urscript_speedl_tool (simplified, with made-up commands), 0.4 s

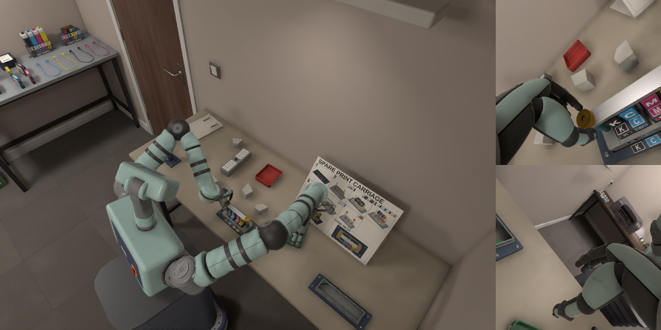R 196 1134 631, 0 100 0, -57 0 -82, 63, tips 13 2 105, 18 77 106, 3 77 105. L -112 1216 862, -1 100 1, -54 0 -84, 20, tips 12 -16 104, 13 -62 105, 6 -37 59. Base. Camera 1314, -1 74 67, 100 1 0

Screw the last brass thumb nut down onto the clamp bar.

right: speedl(in_tool([0.000, 0.000, 0.000, 0.00, 0.00, 0.00]), a=5)
right: rq_move(56)
right: set_thumb([0.000, 0.000, 0.000])
right: set_index([0.000, 0.000, 0.000])
right: set_middle([0.000, 0.000, 0.000])
left: speedl(in_tool([0.000, -0.001, -0.009, -0.01, 0.01, -0.93]), a=5)
left: rq_move(188)
left: set_thumb([0.000, 0.000, 0.000])
left: set_index([0.000, -0.003, 0.000])
left: set_middle([-0.001, 0.001, 0.003])
set_base([0.000, 0.000, 0.000])
